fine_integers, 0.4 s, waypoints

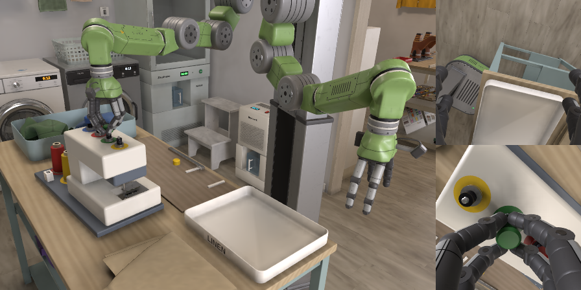R 583 119 1045, 0 0 -100, 90 -43 0, 0, tips 18 -8 147, 18 7 148, -18 8 147, -18 -8 147. L 47 587 998, 0 0 -100, 84 55 0, 126, tips 18 74 147, 18 -74 147, -18 -74 147, -18 74 147. Base. Camera 619 1169 1422, -31 -87 -39, -94 33 1
58263,11880,104463,-26548,-16795,24,0,1847,-811,14722,1842,741,14782,-1842,781,14732,-1842,-810,14681,4688,58710,99751,-14933,-27639,29,12610,1842,7400,14658,1842,-7405,14655,-1842,-7405,14655,-1842,7408,14654,0,0,0

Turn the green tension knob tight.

58236,11858,104432,-27255,-15617,56,0,1859,607,14058,1842,-1055,13814,-1842,-1003,13842,-1842,702,13840,4693,58696,99758,-14937,-27646,19,12610,1842,7401,14657,1842,-7406,14654,-1842,-7406,14654,-1842,7408,14654,7,-8,0
